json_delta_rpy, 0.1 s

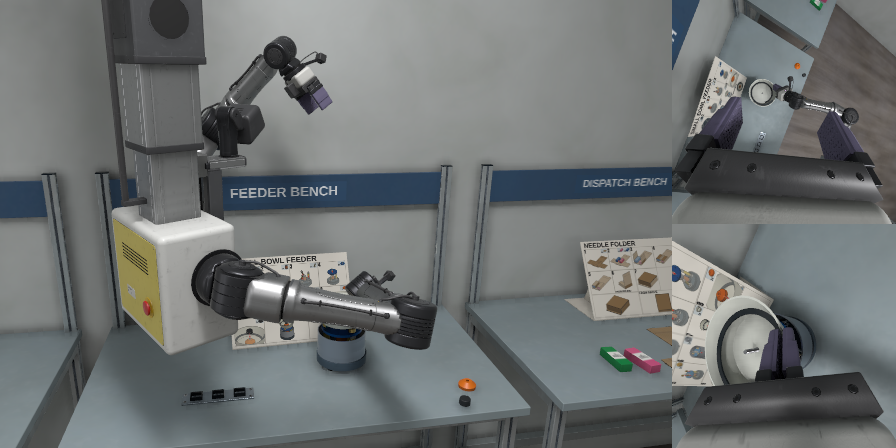R 552 -98 207, 56 46 -69, 29 -89 -36, 3. L 470 45 803, 50 -32 -80, -27 -94 20, 94. Base. Camera -470 -1156 922, 62 73 -29, 77 -64 2

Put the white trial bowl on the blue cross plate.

{"right": {"grip": 0.20}}
